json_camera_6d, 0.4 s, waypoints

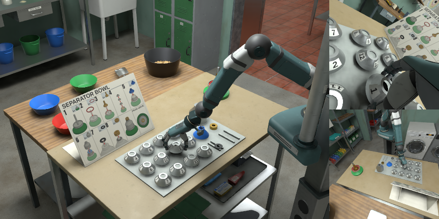R 52 173 1759, -1 83 56, -99 -7 8, 69, tips 15 4 124, 24 88 125, 7 88 125. Base. Camera 1158, 0 -83 -55
{"arm": {"position": [0.052, 0.173, 1.759], "rotation": [-0.107, 0.552, -0.827, -0.994, -0.066, 0.084], "gripper": 0.069, "thumb": [0.015, 0.004, 0.124], "index": [0.024, 0.088, 0.125], "middle": [0.007, 0.088, 0.125]}, "base": [0.000, 0.000, 0.000]}

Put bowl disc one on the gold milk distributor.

{"arm": {"position": [0.053, 0.156, 1.751], "rotation": [-0.110, 0.552, -0.827, -0.994, -0.066, 0.088], "gripper": 0.054, "thumb": [0.016, 0.009, 0.125], "index": [0.024, 0.086, 0.125], "middle": [0.007, 0.086, 0.125]}, "base": [0.000, 0.000, 0.000]}
